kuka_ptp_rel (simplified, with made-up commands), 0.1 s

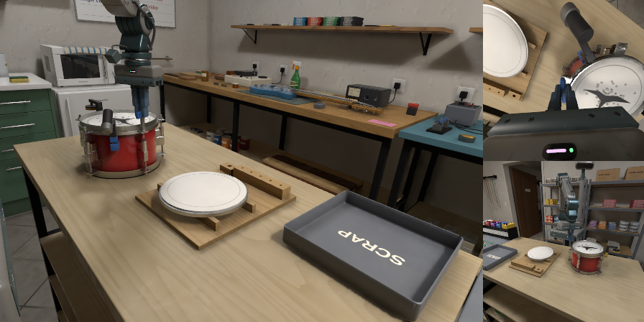R joints -22 29 15 98 -9 54 3, 498 279 189, 0 -1 -100, -60 80 -1, 8. Torso joints 572. Base. Camera 198 -491 381, 60 70 -37, 77 -63 6

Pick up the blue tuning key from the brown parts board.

GRIP(0.0)
